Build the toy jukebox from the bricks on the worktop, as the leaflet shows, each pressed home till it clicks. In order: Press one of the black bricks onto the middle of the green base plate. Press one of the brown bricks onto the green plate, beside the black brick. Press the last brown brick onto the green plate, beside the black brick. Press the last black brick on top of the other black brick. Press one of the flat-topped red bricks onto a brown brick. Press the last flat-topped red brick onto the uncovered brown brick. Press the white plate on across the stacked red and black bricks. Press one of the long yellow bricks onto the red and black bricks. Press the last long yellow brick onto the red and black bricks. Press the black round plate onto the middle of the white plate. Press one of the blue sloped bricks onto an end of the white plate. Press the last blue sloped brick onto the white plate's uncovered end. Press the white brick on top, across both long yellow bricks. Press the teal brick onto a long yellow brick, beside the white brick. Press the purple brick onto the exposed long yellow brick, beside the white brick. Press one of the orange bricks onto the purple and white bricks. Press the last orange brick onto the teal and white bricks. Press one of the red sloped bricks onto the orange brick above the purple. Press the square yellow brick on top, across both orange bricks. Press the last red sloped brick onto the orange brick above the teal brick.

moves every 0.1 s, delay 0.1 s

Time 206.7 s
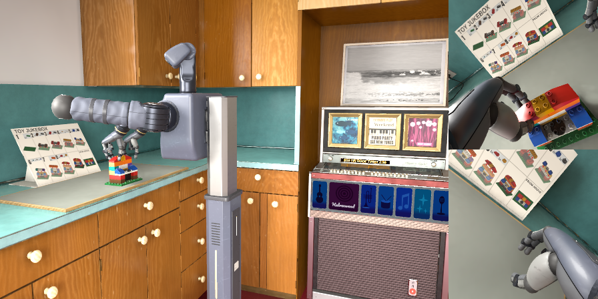C508 R378579772500600500408500540043t515517624i524576626m506576626r490540566l479539560e464511810 L376571704503600507593500463025t515475624i524436625m506435624r490457556l478458551e353511624

L500500500t503472491i498514496m500511496
L500499500t501490498i499505499m500504499
L500499500t500501500i500499500m500499500
L500496500t500502500i500498500m500498500
L500484500t500503500i500497500m500497500
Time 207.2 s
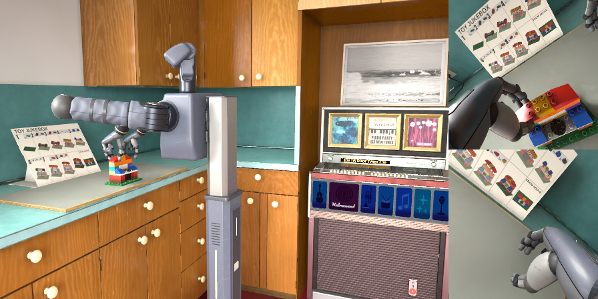C508 R378579772500600500408500540043t515517624i524576626m506576626r490540566l479539560e464511810 L376570704503600507593500463029t515477624i524434626m506433625r490457556l478458551e353510624

L500473498t500503500i500496500m500496500
L496472490t500510500i500488500m500488501r500502503l500501501
L491478479499500501500t500516500i500481500m500480501r500501503l501502505
L485484465497500501500t500522500i500475500m500475501r500502507l500501504e508491456
